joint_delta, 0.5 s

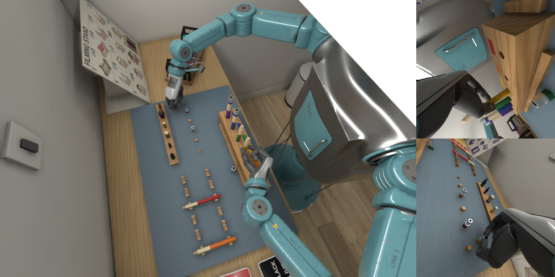R joints 93 43 -84 74 102 -53 -32, 637 -208 28, 0 0 -100, 55 84 0, 2, tips 18 34 106, 19 57 108, 7 45 65. L joints 84 61 -89 119 -26 46 10, 397 61 108, 35 -89 -29, 93 37 0, 2, tips 16 -34 124, 16 -57 125, 7 -45 64. Torso joints 192. Base. Camera 560 313 717, -5 -45 -89, -99 11 0

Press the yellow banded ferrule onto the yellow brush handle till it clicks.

R553522505591466468614498t500503499i500497499m500500500 L472494495489493496473498t500493498i501506498m500500500 B500500500
